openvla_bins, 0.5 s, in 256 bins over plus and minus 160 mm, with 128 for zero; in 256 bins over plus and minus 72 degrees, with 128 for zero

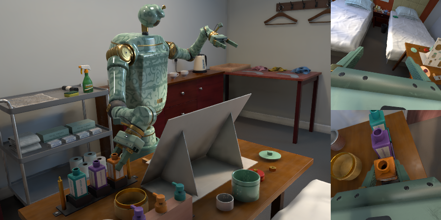R -180 195 1015, -49 82 -30, -70 -16 70, 43. L 397 -393 1762, 64 54 -55, -73 21 -65, 110. Base. Camera 534, -4 -96 -27

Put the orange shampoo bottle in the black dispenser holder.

127 119 125 128 128 128 86 128 128 128 128 128 128 255 128 128 128
